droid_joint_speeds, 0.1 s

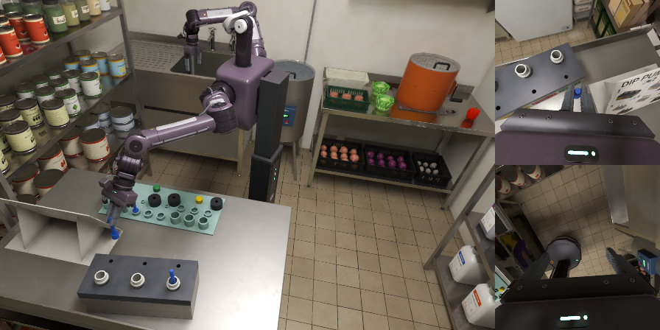R joints -35 144 46 99 -79 40 139, 484 -241 354, 0 0 -100, 0 -100 0, 110. L joints 63 134 -80 92 -55 -7 137, 126 810 256, 7 57 -82, 99 -12 0, 11. Torso joints 749. Base. Camera -557 1283 1109, 31 -71 -63, -90 -44 6

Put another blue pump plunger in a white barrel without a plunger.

[0.00, 0.00, 0.00, 0.00, 0.00, 0.00, 0.00, 0.00, -0.16, -0.43, 0.02, -1.10, 0.02, 0.28, -0.26, 0.94, 0.000, 0.000, 0.000, 0.00]
